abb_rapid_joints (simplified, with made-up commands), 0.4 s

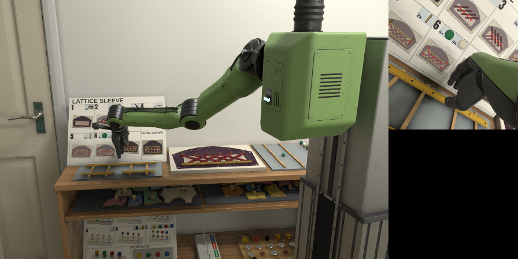R joints 25 47 57 -83 80, 437 -667 67, -2 -8 -100, -19 -98 9, 24, tips 15 28 125, 24 66 125, 7 66 125, -10 40 66. Torso joints 767. Base. Camera 542 708 548, -29 -92 -27, -95 30 0
MoveAbsJ [24.6,46.6,57.5,-83.1,80.3], v10, fine, tool0;
g_MoveTo 23.7;
Set_thumb [14.6,27.6,124.5];
Set_index [23.7,66.3,125.4];
Set_middle [6.8,66.4,125.3];
Set_ring [-10.0,40.4,65.9];
Set_torso [767.1];
Set_base [0.0,0.0,0.0];

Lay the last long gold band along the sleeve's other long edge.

MoveAbsJ [25.6,45.0,50.3,-76.8,80.2], v100, fine, tool0;
Set_thumb [14.5,27.7,124.5];
Set_index [23.7,65.7,125.5];
Set_middle [6.8,65.9,125.3];
Set_ring [-10.0,40.5,65.2];
